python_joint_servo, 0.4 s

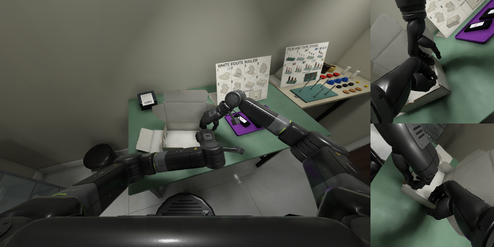R joints 55 37 -62 88 85 -73 -49, 455 -132 93, 0 -12 -99, 1 99 -12, 20, tips 14 28 125, 21 62 125, 4 65 125, -12 66 122, -28 68 109. L joints 39 -1 -79 102 -10 -101 78, 378 -108 90, 20 -1 -98, -98 -3 -20, 0, tips 14 -44 123, 22 -53 126, 4 -53 126, -13 -51 122, -28 -53 109. Torso joints 358. Base. Head 0 52. Camera 65 0 644, 62 0 -79, 0 -100 0
right.servo_j([0.963, 0.647, -1.086, 1.534, 1.482, -1.270, -0.860])
right.gripper.move(0.020)
right.move_thumb(0.014, 0.028, 0.125)
right.move_index(0.021, 0.062, 0.125)
right.move_middle(0.004, 0.065, 0.125)
right.move_ring(-0.012, 0.066, 0.122)
right.move_little(-0.028, 0.068, 0.109)
left.servo_j([0.688, -0.010, -1.371, 1.774, -0.166, -1.755, 1.368])
left.gripper.move(0.000)
left.move_thumb(0.014, -0.044, 0.123)
left.move_index(0.022, -0.053, 0.126)
left.move_middle(0.004, -0.053, 0.126)
left.move_ring(-0.013, -0.051, 0.122)
left.move_little(-0.028, -0.053, 0.109)
torso.move(0.358)
base.move(0.000, 0.000, 0.000)
head.move(-0.001, 0.900)

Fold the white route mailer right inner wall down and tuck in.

right.servo_j([0.970, 0.649, -1.084, 1.550, 1.483, -1.283, -0.850])
right.gripper.move(0.033)
right.move_thumb(0.015, 0.026, 0.124)
right.move_index(0.021, 0.076, 0.127)
right.move_middle(0.004, 0.072, 0.127)
right.move_ring(-0.012, 0.068, 0.122)
right.move_little(-0.028, 0.070, 0.109)
left.servo_j([0.677, -0.007, -1.380, 1.748, -0.153, -1.746, 1.366])
left.move_thumb(0.016, -0.048, 0.123)
left.move_index(0.021, -0.049, 0.125)
left.move_middle(0.004, -0.052, 0.125)
left.move_ring(-0.013, -0.050, 0.122)
left.move_little(-0.028, -0.054, 0.109)
torso.move(0.357)
head.move(0.001, 0.899)
